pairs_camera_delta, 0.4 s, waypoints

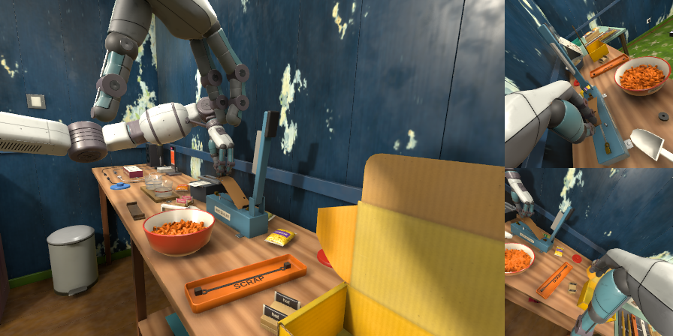R -92 -70 296, -2 98 18, 81 -9 58, 119, tips 21 -14 152, 30 130 154, 6 130 155. L -115 12 920, -1 98 17, -65 -14 74, 0, tips 22 -49 153, 34 -65 155, 9 -67 154. Base. Camera 345, 2 -98 -18

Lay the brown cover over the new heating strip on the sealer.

R: position x=+0 y=+0 z=+1 thumb thumb_x=+0 thumb_y=+0 thumb_z=+0 | L: position x=-5 y=+14 z=+7 rotation rx=-0.2 ry=+0.2 rz=+0.2 thumb thumb_x=+3 thumb_y=-16 thumb_z=-6 index index_x=-2 index_y=+8 index_z=-4 middle middle_x=-1 middle_y=+8 middle_z=-4 | base forward=+0 left=+0 turn_left=+0.0
